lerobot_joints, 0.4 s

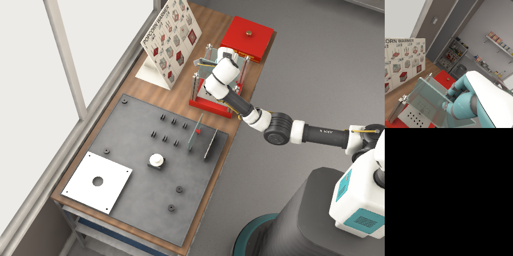R joints 71 -5 55 -56 -102 60, 640 -318 369, 11 -26 -96, 20 -94 28, 0, tips 14 40 124, 20 53 126, 5 53 125, -13 49 121, -28 50 109. Torso joints 342. Base. Camera 440 706 1583, 13 -50 -86, -92 -38 8
{"j1.pos": 71.2, "j2.pos": -5.4, "j3.pos": 55.2, "j4.pos": -55.7, "j5.pos": -101.8, "j6.pos": 60.0, "grip.pos": 0, "thumb_x.pos": 14.0, "thumb_y.pos": 39.8, "thumb_z.pos": 124.4, "index_x.pos": 20.2, "index_y.pos": 53.3, "index_z.pos": 126.0, "middle_x.pos": 4.6, "middle_y.pos": 52.8, "middle_z.pos": 124.7, "ring_x.pos": -13.1, "ring_y.pos": 49.5, "ring_z.pos": 120.7, "little_x.pos": -27.7, "little_y.pos": 49.6, "little_z.pos": 109.0, "t1.pos": 342.0, "forward.pos": 0.0, "left.pos": 0.0, "turn_left.pos": 0.0}

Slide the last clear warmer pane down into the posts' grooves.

{"j1.pos": 75.3, "j2.pos": 0.8, "j3.pos": 53.4, "j4.pos": -41.6, "j5.pos": -105.4, "j6.pos": 60.2, "grip.pos": 0, "thumb_x.pos": 13.1, "thumb_y.pos": 69.2, "thumb_z.pos": 110.3, "index_x.pos": 19.0, "index_y.pos": 29.2, "index_z.pos": 113.8, "middle_x.pos": 4.7, "middle_y.pos": 50.5, "middle_z.pos": 123.6, "ring_x.pos": -11.3, "ring_y.pos": 43.2, "ring_z.pos": 117.7, "little_x.pos": -27.6, "little_y.pos": 49.5, "little_z.pos": 108.9, "t1.pos": 342.0, "forward.pos": 0.1, "left.pos": 0.0, "turn_left.pos": 0.0}
